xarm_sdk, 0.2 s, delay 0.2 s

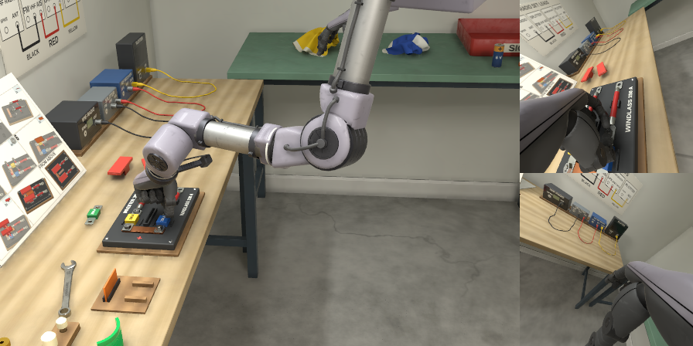R 407 -473 183, 0 0 -100, 100 0 0, 96, tips 15 -12 123, 26 105 124, 5 106 125, -16 106 122, -40 102 103. L 458 325 32, -1 0 -100, -86 52 1, 1, tips 15 -34 108, 22 -56 109, 5 -44 65, -12 -42 58, -28 -40 53. Base. Camera -303 1189 704, 46 -76 -46, -86 -50 -3
right.set_servo_cartesian([407.3, -473.4, 182.7, -180.0, -0.1, 90.0])
right.set_gripper_position(850)
right.move_thumb(15.0, -12.1, 123.1)
right.move_index(25.9, 105.4, 124.4)
right.move_middle(5.0, 106.3, 125.3)
right.move_ring(-16.1, 106.2, 121.7)
right.move_little(-39.7, 102.0, 103.2)
left.set_servo_cartesian([457.6, 325.2, 31.5, 179.5, -0.1, -121.2])
left.set_gripper_position(13)
left.move_thumb(15.4, -33.6, 107.8)
left.move_index(21.7, -56.0, 109.1)
left.move_middle(5.0, -44.1, 65.4)
left.move_ring(-11.6, -41.8, 58.2)
left.move_little(-27.6, -39.7, 52.9)
base.move(0.0, 0.0, 0.0)

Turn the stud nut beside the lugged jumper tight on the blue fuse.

right.set_servo_cartesian([407.6, -474.1, 183.2, -180.0, 0.0, 90.0])
left.set_servo_cartesian([458.8, 322.0, 29.3, 180.0, 0.0, -175.7])
left.set_gripper_position(0)
left.move_thumb(17.8, -47.5, 103.0)
left.move_index(20.7, -44.8, 103.1)
left.move_middle(5.0, -44.6, 64.6)
left.move_ring(-11.6, -42.8, 56.9)
left.move_little(-27.6, -39.8, 51.8)
base.move(0.0, -0.1, 0.0)
